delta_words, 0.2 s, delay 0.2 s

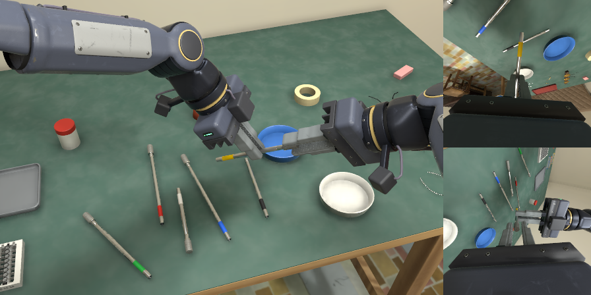R 106 483 495, -78 53 33, -59 -80 -11, 19. L 45 517 519, 54 84 -4, 29 -15 95, 7. Camera 655, -1 70 71, 100 2 0

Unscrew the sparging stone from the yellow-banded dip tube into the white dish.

R left 1 down 1 tipnear 44 cw 30 tipleft 18 L right 0 close 7
